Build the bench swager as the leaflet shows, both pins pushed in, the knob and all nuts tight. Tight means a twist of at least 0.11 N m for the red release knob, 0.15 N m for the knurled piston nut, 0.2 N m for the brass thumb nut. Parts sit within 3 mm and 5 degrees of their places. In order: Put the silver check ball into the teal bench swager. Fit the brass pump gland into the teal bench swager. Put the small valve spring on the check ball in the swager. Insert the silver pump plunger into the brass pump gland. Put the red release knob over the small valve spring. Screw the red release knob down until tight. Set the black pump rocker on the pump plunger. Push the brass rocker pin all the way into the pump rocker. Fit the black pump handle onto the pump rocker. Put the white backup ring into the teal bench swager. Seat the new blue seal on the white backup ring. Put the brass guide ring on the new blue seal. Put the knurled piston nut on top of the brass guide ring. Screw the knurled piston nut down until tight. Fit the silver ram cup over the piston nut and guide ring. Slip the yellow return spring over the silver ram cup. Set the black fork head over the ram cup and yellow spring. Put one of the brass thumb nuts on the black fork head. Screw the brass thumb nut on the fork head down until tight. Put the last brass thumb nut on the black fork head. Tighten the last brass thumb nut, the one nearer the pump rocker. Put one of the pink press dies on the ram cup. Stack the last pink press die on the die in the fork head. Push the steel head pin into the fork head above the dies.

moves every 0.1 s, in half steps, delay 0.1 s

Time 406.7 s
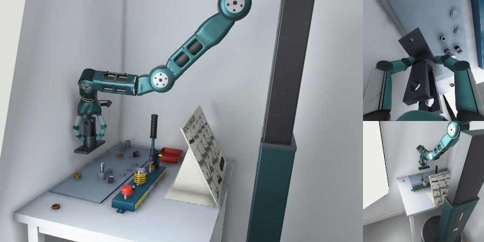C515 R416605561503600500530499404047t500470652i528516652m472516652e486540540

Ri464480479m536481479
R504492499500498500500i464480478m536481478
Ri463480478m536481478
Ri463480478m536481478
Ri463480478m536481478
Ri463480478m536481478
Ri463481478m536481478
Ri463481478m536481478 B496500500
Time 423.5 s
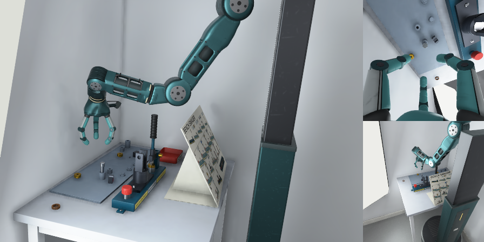C515 R429600538500600499529499404064t500460652i535520653m465520653e499549530

R453498508500502500500t500509500i492495500m508495500
R429496513500504500500t500512500i489494500m511494500
R423496514t500504499i494497498m506497498
R431494512500502502500t500513496i483490493m517490493
R447494509t500503500i497499500m502499500
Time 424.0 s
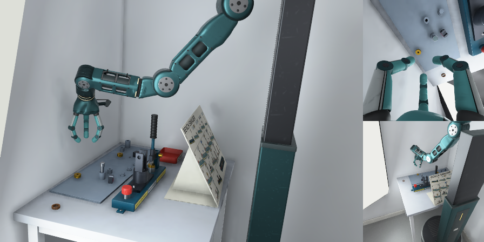C515 R416599541501600499527499404044t500470652i526515653m474515652e487541531

R470498505t500509498i490494497m510494497
Rt500497502i505503503m495503503
hold
hold
hold
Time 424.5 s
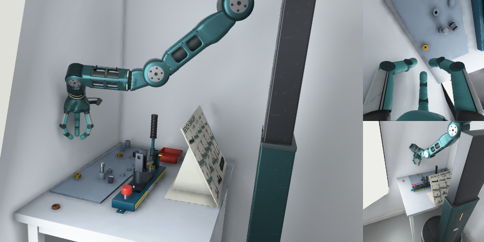C515 R409599542499600500527500404033t500475652i521512651m479512651e480534531

R500508500e498506500
R500520500e498518500
R500536500e496532501
R500550500e496538501
R500554500e496538501
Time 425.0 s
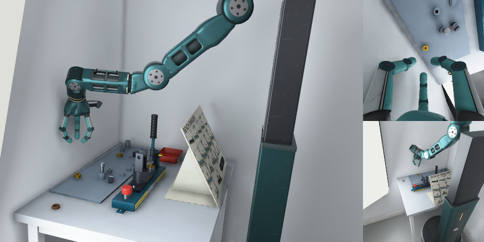C515 R409603542499600500527500404037t500473652i523513652m477513652e480538531

R498546500e496538501
R498540500e496540501
R500540500e498542500
R500542500e498540500
R498544500e496538501
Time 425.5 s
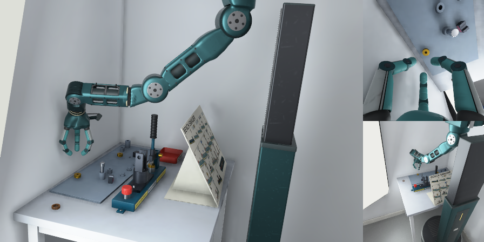C515 R409615542499600500527500404037t500473652i523513652m477513652e480549531

R500544500e496540501
R500540502e498540500
R500540502e496538501
R498536500e496538501
R500524500e498536500
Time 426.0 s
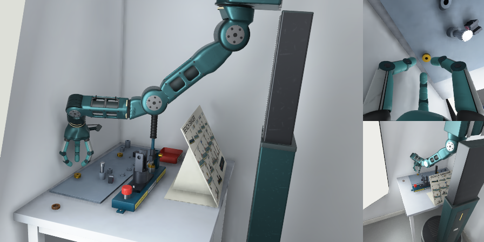C515 R409626542499600500527500404037t500473652i523513652m477513652e480560531

Re500520500
hold
hold
hold
hold
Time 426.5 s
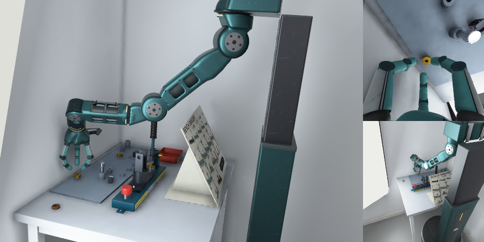C515 R409629542499600500527500404037t500473652i523513652m477513652e480564531

R503512495
R506524491
R506532491
R503530493
R502526498
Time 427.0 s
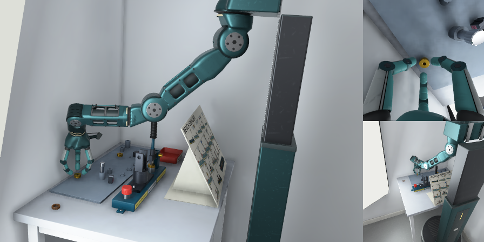C515 R410633540500600500527500404037t500473652i523513652m477513652e480564530

R502522500
hold
R500504500
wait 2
Rt500502500i498499500m501499500
Rt500504500i496498500m503498500
Rt500504500
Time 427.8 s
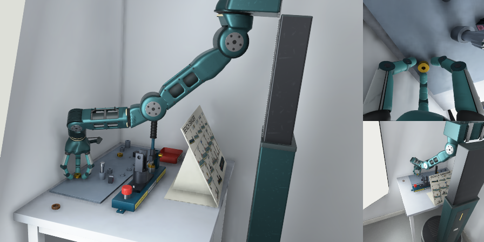C515 R410637540499600499527500404037t500473652i523513652m477513652e479564530

Rt500504500i496498500m503498500
Rt500504500i496498500m503498500
Rt500504500i496498500m503498500
Rt500504500i496498500m503498500
Rt500505500i496498500m503498500
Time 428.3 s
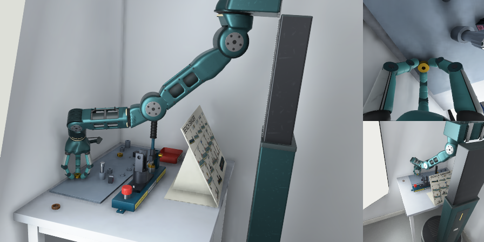C515 R410637540499600499527500404025t500480652i518510652m481511652e479564530

Rt500499500i499500500m504498500
Rt500505497i493496496m506496497
Rt500511494i485491491m514492492
Rt500514493i482490489m516491490
R500498500t500513494i483490491m515491491
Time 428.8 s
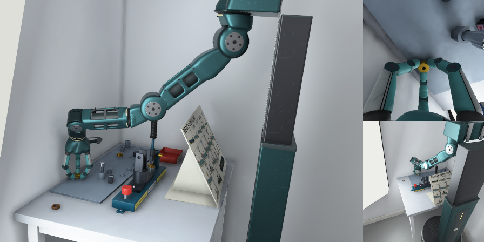C515 R410637540500600499527500404020t500482652i516509652m484509652e479564530

R500488500
R500478500
R500472500m514492492
R500470500
R500480500
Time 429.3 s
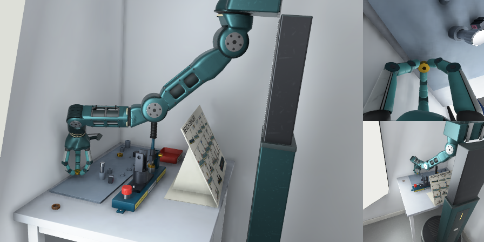C515 R410633540499600499527500404019t500483651i516509652m484509651e480565530

hold
hold
hold
R500494500
R500484500e498486500
R500472500e498470500
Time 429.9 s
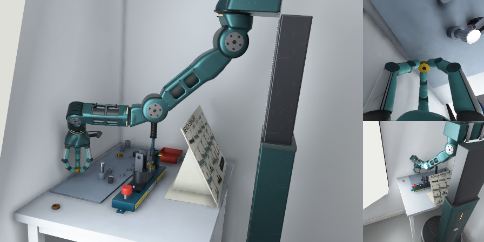C515 R410630540499600499527500404019t500483651i516509652m484509651e481565530

R500458500e498456500
R502446500e500454500
R502440500e500452500
R500444500e498452500
R500450500e498452500
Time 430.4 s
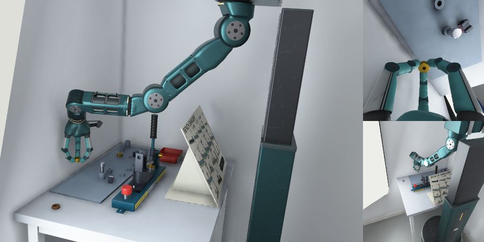C515 R410619540499600499527500404019t500483651i516509652m484509651e481555530

R500454500i483489490e498452500
R500454500e498452500
R500454500e498452500
R500452500e498452500
R500460500e498452500
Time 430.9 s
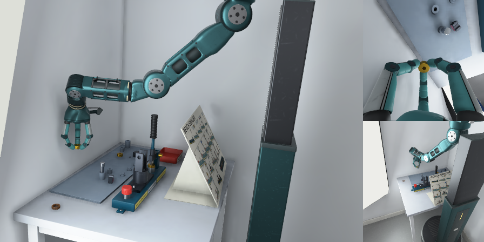C515 R410606540500600499527500404019t500483651i516509652m484509651e481543530

R500472502e496456501
Re498476500
R500496500
hold
hold
